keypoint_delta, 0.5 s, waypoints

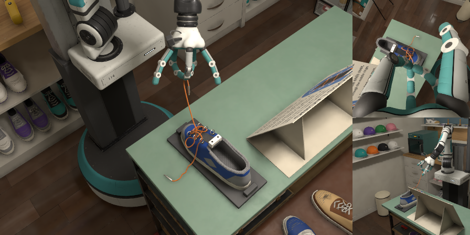R -44 837 733, -10 79 -60, -19 58 79, 0, tips 0 -7 135, 89 -29 145, 7 6 133, -5 4 135, -90 -29 145. Base. Camera 1114, -7 81 58, 100 8 0

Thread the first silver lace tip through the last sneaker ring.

R495487549491519524489514527t500508493i501500500m494495495r506494494l500500500 B500500500
